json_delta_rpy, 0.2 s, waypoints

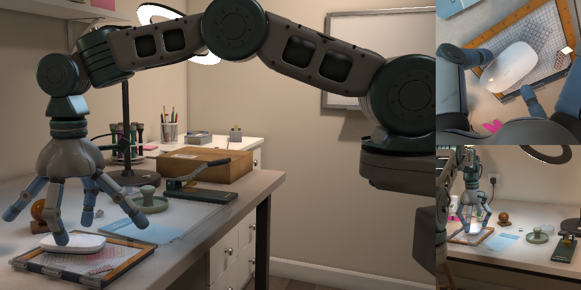R 612 -397 54, 0 1 -100, 51 86 0, 66, tips 0 -44 157, 123 0 139, 0 42 157, -123 0 139. Camera 638 340 316, -37 -92 -16, -93 37 0

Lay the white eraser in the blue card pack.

{"arm": {"position": {"x": 0.1, "y": -0.1, "z": -15.1}, "rotation": {"roll": -0.1, "pitch": -0.1, "yaw": 0.0}, "grip": 0.43, "thumb": {"thumb_x": 0.0, "thumb_y": -0.6, "thumb_z": 0.4}, "index": {"index_x": 2.0, "index_y": 0.0, "index_z": -1.4}, "middle": {"middle_x": 0.0, "middle_y": 2.6, "middle_z": 0.9}, "ring": {"ring_x": -0.3, "ring_y": 0.0, "ring_z": -1.3}}}
